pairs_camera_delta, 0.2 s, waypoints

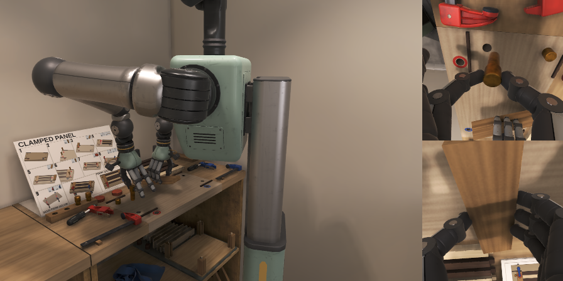R -215 159 1315, -8 96 26, -58 17 -80, 50, tips 0 -33 145, 23 33 147, 0 34 147, -23 29 146. L -295 172 1122, 7 94 34, -81 -15 57, 15, tips 0 17 144, 23 -79 145, 0 -16 146, -23 -89 140. Base. Camera 1413, 1 -97 -24

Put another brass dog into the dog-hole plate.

R: position x=+0 y=+0 z=+0 grip=-15 thumb thumb_x=+0 thumb_y=+15 thumb_z=-3 index index_x=+0 index_y=-10 index_z=-2 middle middle_x=+0 middle_y=-11 middle_z=-2 ring ring_x=+0 ring_y=-5 ring_z=-1 | L: position x=+16 y=+27 z=+8 rotation rx=+0.0 ry=+0.1 rz=-0.3 grip=-15 thumb thumb_x=+0 thumb_y=-21 thumb_z=-10 index index_x=+0 index_y=+1 index_z=+1 middle middle_x=+0 middle_y=+33 middle_z=-18 ring ring_x=+0 ring_y=-1 ring_z=+0 | base forward=+0 left=+0 turn_left=+0.0
